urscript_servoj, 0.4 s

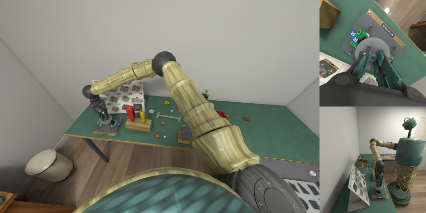R joints 102 9 62 82 -73 -68 75, 784 129 106, -1 -1 -100, 14 99 -1, 18. Torso joints 673. Base. Head -24 44. Camera 125 -34 726, 66 -30 -69, -41 -91 0
servoj([1.7867, 0.1484, 1.0887, 1.4337, -1.2672, -1.1793, 1.3106])
rq_move(215)
set_torso([0.673])
set_base([0.000, 0.000, 0.0000])
set_head([-0.4258, 0.7657])

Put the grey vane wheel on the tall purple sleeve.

servoj([1.7817, 0.1465, 1.0828, 1.4316, -1.2702, -1.1714, 1.3106])
rq_move(255)
